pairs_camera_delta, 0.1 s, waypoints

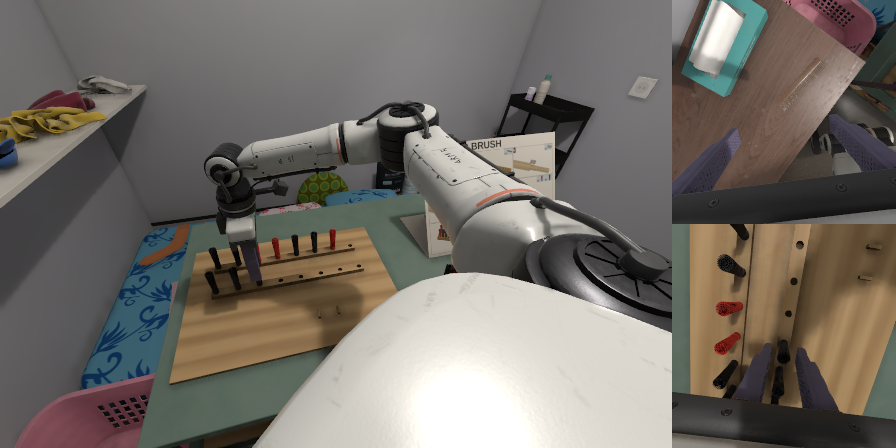R -185 102 638, 0 79 62, 25 60 -76, 34. L -566 308 37, 0 79 62, 57 -51 65, 128. Base. Head -55 38. Camera 1309, 0 -79 -62

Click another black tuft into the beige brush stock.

R: position x=+0 y=+0 z=-1 rotation rx=-0.1 ry=-0.4 rz=-0.2 grip=-22 | L: position x=+0 y=-1 z=+1 | base forward=+0 left=+0 turn_left=+0.0 | head pan=+0.4 tilt=+0.0
